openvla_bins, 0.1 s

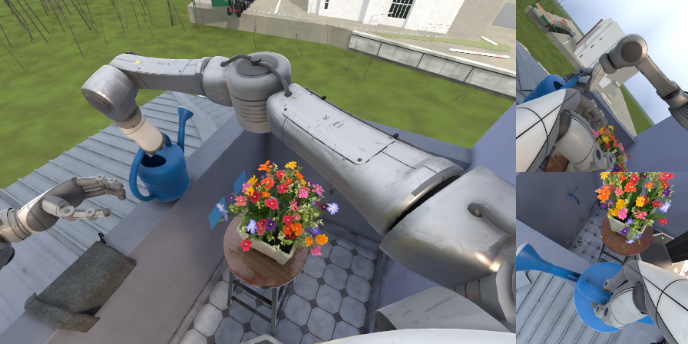R -335 -93 695, -52 7 85, 67 65 35, 0, tips 19 51 132, 25 57 136, 6 46 132, -11 51 130. L -309 57 476, 99 9 5, -2 68 -74, 44, tips 14 -21 134, 25 -81 136, 7 -81 135, -12 -82 131. Head -17 48. Camera 1596, 0 -67 -75

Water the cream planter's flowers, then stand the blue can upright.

129 130 131 128 128 128 0 128 128 128 128 128 128 128 128 128 128 128 128 128 128 128 128 128 128 109 128 128 128 128 128 128 128 128 128 128 128 128 128 128
